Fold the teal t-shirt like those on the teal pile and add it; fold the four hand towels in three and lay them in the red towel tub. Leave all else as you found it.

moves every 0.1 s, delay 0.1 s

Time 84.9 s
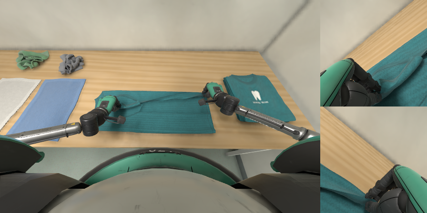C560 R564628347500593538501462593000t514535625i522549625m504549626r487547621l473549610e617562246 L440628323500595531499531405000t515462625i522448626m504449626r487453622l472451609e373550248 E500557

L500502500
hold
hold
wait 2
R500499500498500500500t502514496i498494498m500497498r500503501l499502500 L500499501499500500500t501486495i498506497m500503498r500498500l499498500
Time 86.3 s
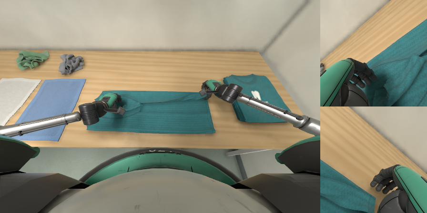C560 R564627348500599514501486599053t515512624i521581625m504580626r487582622l472582610e617559252 L440628324500599511499511401053t515488624i521419626m504419626r487419622l472417610e374549251 E500557

R499495503490500500500 L501496503491500500500
R499495503491500500500 L501495503492500500500
R499495503491501500500 L501495503492500500500
R499495503492500500500 L501495504492500500500
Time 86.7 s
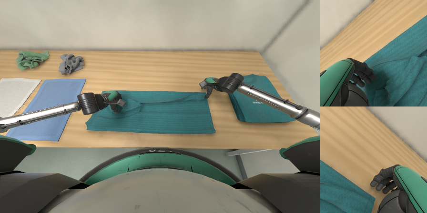C560 R564626348500600500500500600054t515512624i521581625m504581626r487582622l472584609e615559257 L441626324500600498500498400054t515488624i521419625m504418626r487418622l473416610e374549253 E500557

R500495503493500500500 L502496503493500500500
R500495503493500500500 L501496503494500500500
R499495502493500500500 L501495503494500500500
R499495503493500500500 L501495503494500500500
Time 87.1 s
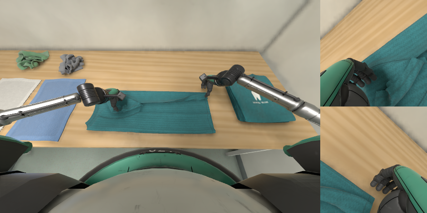C560 R563624349500599489501511599054t515512624i521581625m504581626r487582622l472584609e614559261 L441625325500599488500488401054t515488624i521419625m504418626r487418622l473416610e375549256 E500557

R499496502494500500500 L501496503494500500500
R499496502495500500500 L501497502495500500500
R500497501496500500500 L501497501496500500500
L501498500
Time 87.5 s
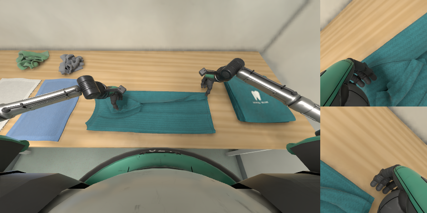C561 R563622350500598480501520598054t515512624i521581625m504581626r487582622l472584609e612560264 L442623326500598480499480402054t515488624i521419625m504418626r487418622l473416610e376550259 E500557

hold
hold
hold
R497502499 L501502501
R495504498 L502505501
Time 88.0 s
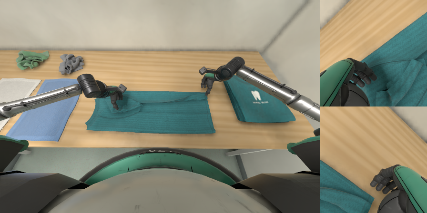C560 R563622350500598480500520598054t515512624i521581625m504581626r487582622l472584609e611560265 L442623326500598479500479402054t515488624i521419625m504418626r487418622l473416610e377550260 E500557

R492507496 L504509500
R490509495 L506511500
R488510495 L507512500
R489510495 L507512501
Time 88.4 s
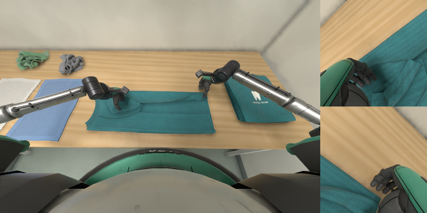C560 R559626348500598479500521598054t515512624i521581625m504581626r487582622l472584609e610562265 L444627326500598479499479402054t515488624i521419625m504418626r487418622l473416610e378553261 E500557

R491508496 L506509501
R493506497 L504506501
L502503500
R499501499
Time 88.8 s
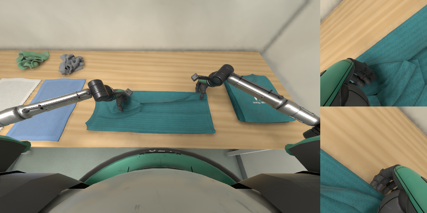C560 R556628347500598480500520598054t515512624i521581625m504581626r487582622l472584609e609564266 L446630326500598479500479402054t515488624i521419625m504418626r487418622l473416610e380555262 E500557

hold
hold
R500500497 L500500496
R500500493 L500500491
R501500488e507495495 L500500484
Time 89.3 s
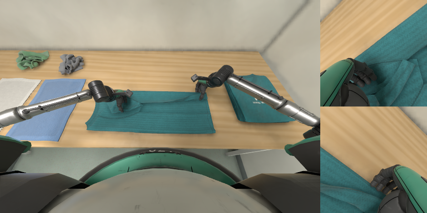C561 R556629345500598479500521598054t515512624i521581625m504581626r487582622l472584609e609564265 L446630325500598479500479402054t515488624i521419625m504418626r487418622l473416610e379555261 E500557

R501500485e508493494 L500500480
R501500484 L500500478
R501500484 L500499479
R501501484 L500500479
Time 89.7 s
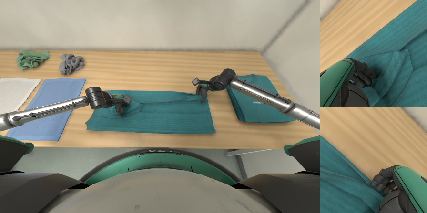C561 R556628340500598480501520598054t515512624i521581625m504581626r487582622l472584609e612561262 L446630317500598479500479402054t515488624i521419625m504418626r487418622l473416610e377553258 E500557

R501500484 L501500479
R502499484 L501500478
R502499484 L501500479
R502499484 L501499479
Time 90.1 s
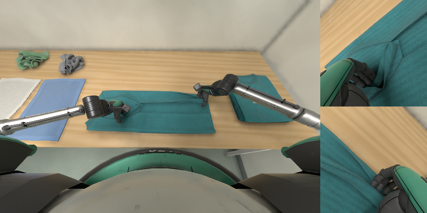C561 R557628333500598480500520598054t515512624i521582625m504581626r487582622l472584609e615559258 L446630308500598479500479402054t515488624i521419625m504418626r487418622l473416610e375551254 E500557

R502499484 L501499479
R503499483 L500499479
R502498483 L500499480
R502496482 L499497483
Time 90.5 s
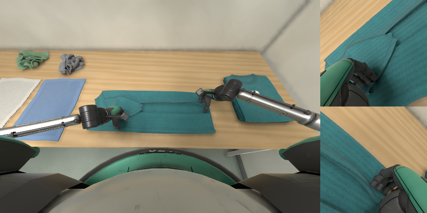C561 R558628326500598480501520598054t515512624i521582625m504581626r487582622l472584609e618556254 L446629300500598479500479402054t515488624i521419625m504418626r487418622l473416610e374549250 E500557

R502492483 L497493488
R502487487 L493488495
R501483492 L491485500
R501483496 L489485505
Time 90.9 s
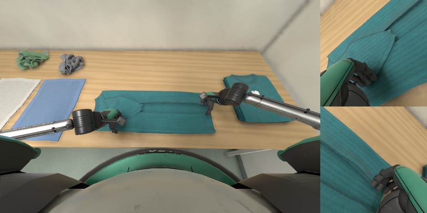C561 R558623319500598480501520598054t515512624i521582625m504581626r487582622l472584609e621550250 L444625296500598479500479402054t515488624i521419625m504418626r487418622l473416610e371543247 E500557

R501485498 L487486508
R501487499 L485487510
R501489499 L486489511
R500490499 L486490512
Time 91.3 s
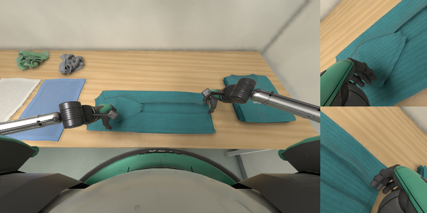C561 R559618319500598480501520598054t515512624i521582625m504581626r487582622l472584609e622547249 L438620300500598479500479402054t515488624i521419625m504418626r487418622l473416610e370536244 E500557

R500491500 L486491513
R500491500 L486491513
R500491500 L486491514
R500491500 L485491513
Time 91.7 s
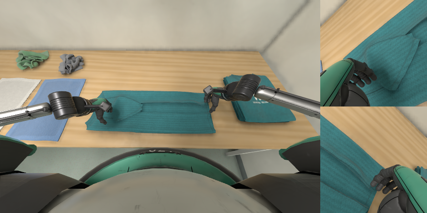C561 R559614318500598480501520598054t515512624i521582625m504581626r487582622l472584609e623546249 L433617304500598479500479402054t515488624i521419625m504418626r487418622l473416610e369533242 E500557

R501491500 L486491513
R501492499 L486492514
R500492499 L486492513
R500493500 L488493511
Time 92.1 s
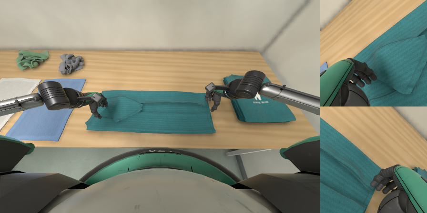C561 R559611318500598479500521598054t515512624i521582625m504581626r487582622l472584609e623544248 L427613310500598479500479402054t515488624i521419625m504418626r487418622l473416610e369530241 E500557

R500495501 L492495508
R500497500 L496497504
hold
hold
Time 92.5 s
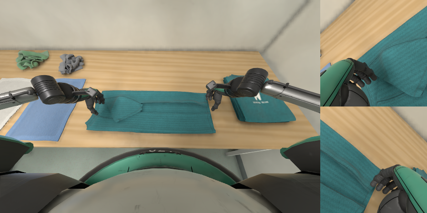C561 R559609318500598479500521598054t515512624i521582625m504581626r487582622l472584609e623543248 L424611313500598479500479402054t515488624i521419625m504418626r487418622l473416610e369529241 E500557

hold
B499503500
B498511500
B496523500
B494534500
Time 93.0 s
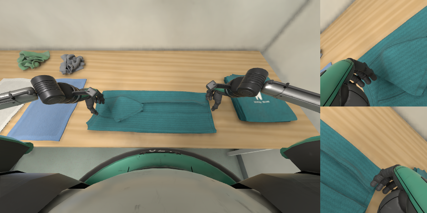C561 R558609318499598479500521598054t515512624i521582625m504581626r487582622l472584609e621543248 L424611313499598479500479402054t515488624i521419625m504418626r487418622l473416610e367529240 E500557

B492541500
B492543500
B492540500
B494533500
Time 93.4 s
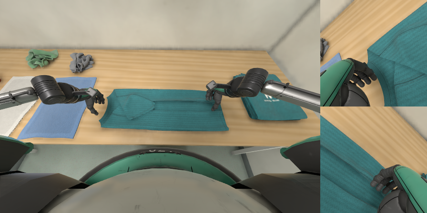C560 R559609318500598480501520598054t515512624i521582625m504581626r487582622l472584609e625543249 L425612313500598479500479402054t515488624i521419625m504418626r487418622l473416610e370529241 E500557

B496523500
B498511500
hold
hold
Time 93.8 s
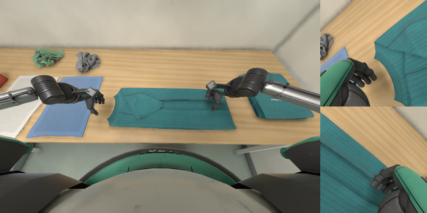C561 R559609318500598479501521598054t515512624i521582625m504581626r487582622l472584609e624543248 L425612313500598479500479402054t515488624i521419625m504418626r487418622l473416610e370529241 E500557

hold
hold
hold
hold
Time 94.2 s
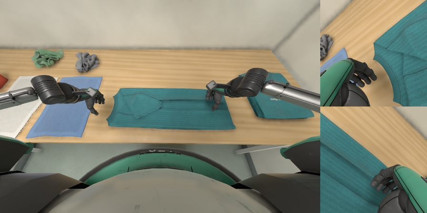C561 R559609318500598479500521598054t515512624i521582625m504581626r487582622l472584609e623543248 L424611313500598479500479402054t515488624i521419625m504418626r487418622l473416610e369529241 E500557

hold
hold
R496500499500498500500t500499500i500501500m500501500r500501500l500501500 L501499503500502500500t500501500i500499500l500499500
R489499498501496500500 L500499506501504500500m500499500r500499500
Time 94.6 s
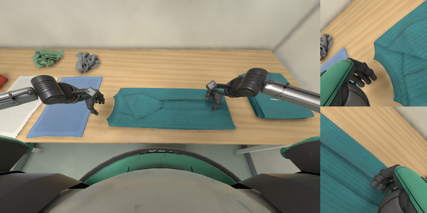C561 R559609318500598479500521598054t515512624i521582625m504581626r487582622l472584609e623543248 L424612313500598479499479402054t515488624i521419625m504418626r487418622l473416610e369529241 E500557

R479499497502493501500 L499499511502507499500
R471499496503490501500 L500499516503510499500
R463499495503486501500 L501498520504514499500
R459499494504484502500 L501498522504516498500
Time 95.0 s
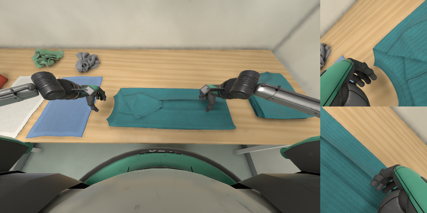C561 R547609317502599483485517597056t515511624i521582625m504582626r487582622l472585609e621550252 L425611320498599483484483403056t515489625i521418625m504418626r487417622l472415610e369531243 E500557

R457499494504484502500 L501499523504516498500
R457499494504484502500 L502499522505516498500
R457500494504484502500 L502499521505516499500
R457500494504484502500 L502499520505516499500
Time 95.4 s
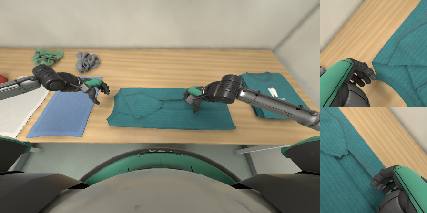C561 R529608315502599490463511592056t515511624i521582625m504582626r487582622l472585609e615560259 L426611329498599489462489408056t515489625i521418625m504417626r487417622l472415610e370535246 E500557

R457500493504484502500 L502499519504516498500
R458499494504484502500e480517518 L503499518504516498500
R459499494504484502500e480515518 L503499517504516499500
R459500494504484502500e478514518 L503499516505516499500
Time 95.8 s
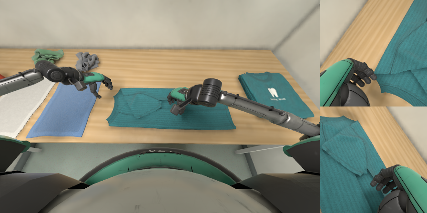C561 R514608313502600495444505583056t515511624i521582625m504582626r487582622l472585609e608566264 L427611336498600495444495418056t515489625i521418625m504417626r487417622l473415610e371538249 E500557

R458500494504484502500 L503500514504517499500
R458500494503484502500 L504500513503517499500
R458501494501484501500 L505501513502517499500
R458502495500483501500 L506502514501516500500
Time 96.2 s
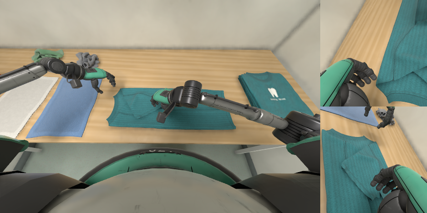C561 R494609310501600500424501565056t515511624i521582625m504582626r487582622l472585609e594573274 L429611343500600500423500436056t515489625i521418625m504417626r487417622l473415610e374544256 E500557

R458503495500483501500 L508503513500517500500
R459504495500483501500 L510504512500517500500
R459506495500483500500 L511505511500517501500
R459506495500484501500 L513506511500517501500
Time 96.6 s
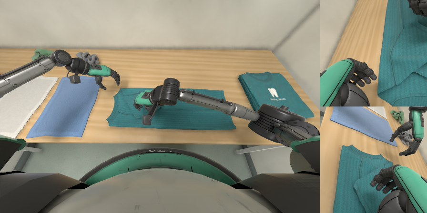C561 R479610308500600500412500547056t515511624i521582625m504582626r487582622l472585609e584576280 L432612348500600500411500454056t515489625i521418625m504417626r487417622l473415610e378549262 E500557

R459507495500484501500 L515507510500517500500
R459508495500484501500 L516507510500516500500
R459509495500483501500 L516508509500516500500
R460509495501483501500 L516509508500516500500
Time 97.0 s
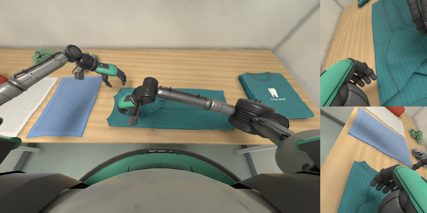C561 R461614306500600500403500525056t515511624i521582625m504582626r487582622l472585609e569577287 L438616352500600500403500477056t515489625i521418625m504417626r487417622l473415610e385555272 E500557

R464509496501485500500 L515509506500515500500e517504520
R469508496500488500500e471494507 L514507505501513500500e515502517
R479505497500491501500 L510505503501509501500
R487502498500495501500 L507503501500506501500
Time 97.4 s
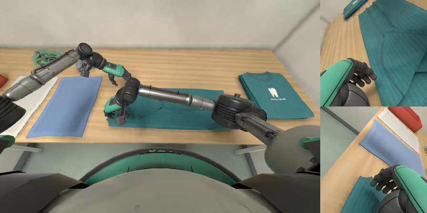C561 R447617304501600500400501504056t515511624i521582625m504582626r487582622l472585609e555575290 L444619355500600500400500497056t515489625i521418625m504417626r487417622l473415610e392557280 E500557

R494502498500498500500
hold
hold
R501499500500500501500
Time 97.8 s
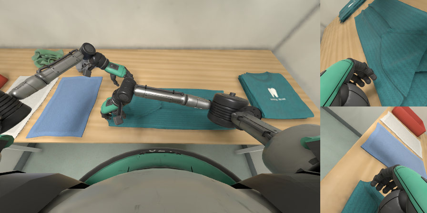C561 R444618304500600500400500501056t515511624i521582625m504582626r487582622l472585609e551574291 L445620355500600500400500501056t515489625i521418625m504417626r487417622l473415610e394558282 E500557

hold
hold
R500502500 L500502500
R499505501 L500505500
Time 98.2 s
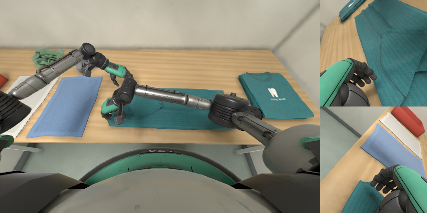C561 R444618304500600500400500501056t515511624i521582625m504582626r487582622l472585609e551575291 L445620355500600500400500501056t515489625i521418625m504417626r487417622l473415610e394558282 E500557

R498510501 L500510500
R497515500 L499514501
R497519500 L499518501
R497520500 L499520501
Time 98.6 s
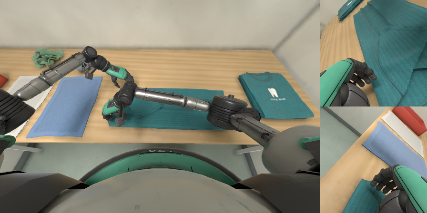C561 R443623305500600500400500501056t515511624i521582625m504582626r487582622l472585609e550576290 L445624355500600500400500501056t515489625i521418625m504417626r487417622l472415610e395559282 E500557

R498519500 L499519501
R498517500 L499517500
R498512501 L500512500
R499507501 L500507500
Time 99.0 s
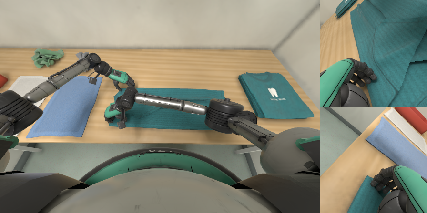C561 R442631305500600500400500501056t515511624i521582625m504582626r487582622l472585609e548578288 L444633355500600500400500501056t515489625i521418625m504417626r487417622l473415610e399563283 E500557

R499503500
R500501499
L500500500
hold
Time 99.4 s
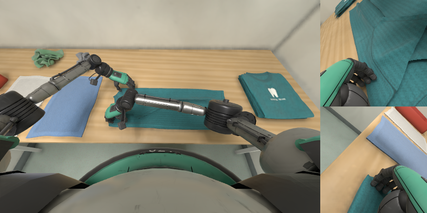C561 R442632305500600500400500501056t515511624i521582625m504582626r487582622l472585609e548578287 L444634356500600500400500501056t515489625i521418625m504417626r487417622l473415610e399563283 E500557

hold
R500501500 L500501500
R500502500 L500502500
R500502500
hold
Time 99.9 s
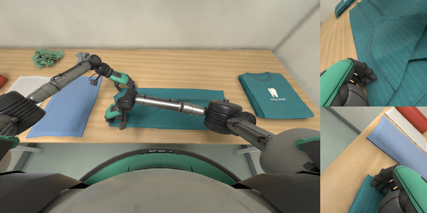C561 R442632305500600500400500501056t515511624i521582625m504582626r487582622l472585609e548579287 L444634356500600500400500501056t515489625i521418625m504417626r487417622l473415610e399563283 E500557

Rt501501500
hold
Ri499500500m500501499
R500501500 L500501500m501500499
R500503500 L500502500
L500503500
hold
Rm500500501
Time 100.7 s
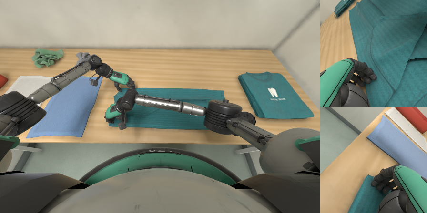C560 R442633305500600500400500501056t515511624i521582625m504582625r487582622l472585609e548579287 L444635356500600500400500501056t515489625i521418625m505418625r487417622l473415610e399563283 E500557

Lm500500501
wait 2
Ri501500500 L500503500m499500501
Rt501502500 L500504500i499499500
hold
Rm500501500
L499504500m500499500
Li500498500
hold
R501503500t501506500i500495500m500495500r500495500l500495500 L500503500t500495500i500505500m500505500r500505500l500504500
R502503500 L501503500
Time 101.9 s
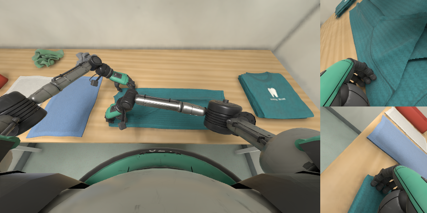C560 R442633305500600500400500501056t515511624i521582625m504582625r487582622l472585609e548579288 L444635356500600500400500501055t515489625i521418625m504418625r487417622l473415610e400564283 E500557

R503503500t500505500i500495500m500495500r500495500l500495500 L502503500t500495500r500505500
R504503500t500505500i500495500m500495500r500495500l500495500 L502503500t500496500i500505500m500504500r500505500l500503500
R504503500t500505500i500495500m500495500r500495500l500495500 L502503500t500496500i500505500m500504500r500505500l500504500
R504503500i500495500m500495500r500495500l500495500 L502503500t500496500i500505500m500504500r500506500
